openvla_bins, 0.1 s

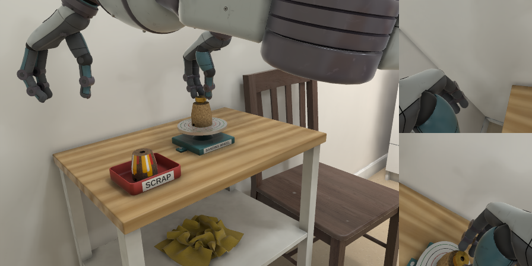R 3 -112 901, 4 94 33, -55 -25 80, 21, tips 13 35 152, 32 76 155, 5 78 155. L -282 -89 690, 5 94 33, 100 -2 -9, 66, tips 22 -15 153, 30 -101 154, 6 -101 155. Camera 347, -5 -94 -34

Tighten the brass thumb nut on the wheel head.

131 116 123 128 122 126 59 129 126 128 128 131 128 128 131 128 128 128 128 128 128 128 140 128 128 128 128 128 128 128 128 128
